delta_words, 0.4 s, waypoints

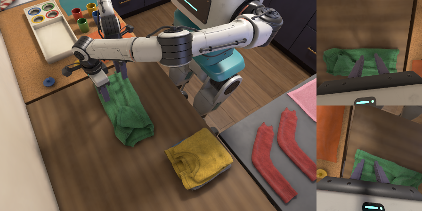R -172 745 620, 0 100 0, 63 0 -77, 38. L -233 731 494, 0 100 0, -59 0 80, 41. Base. Camera 808, -1 86 52, 100 1 0

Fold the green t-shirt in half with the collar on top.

R right 0 L left 32 down 13 away 56 ccw 3 B500500499
